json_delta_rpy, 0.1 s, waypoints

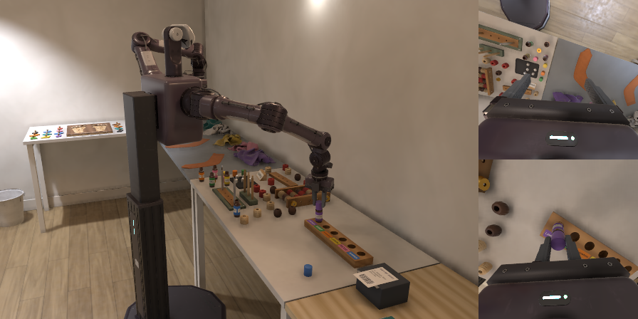R 485 -464 118, 10 4 -99, 43 -90 0, 28. L 371 395 445, 0 0 -100, 0 100 0, 110. Base. Camera -655 -1621 809, 51 80 -30, 84 -54 0

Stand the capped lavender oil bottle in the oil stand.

{"right": {"position": {"x": 8.9, "y": 4.6, "z": -9.8}, "rotation": {"roll": -2.1, "pitch": 4.8, "yaw": -0.1}, "grip": 0.00}, "left": {"position": {"x": 0.5, "y": 0.2, "z": -0.3}, "rotation": {"roll": -0.1, "pitch": 0.0, "yaw": 0.0}}, "base": {"forward": 0.0, "left": -0.1, "turn_left": 0.0}}
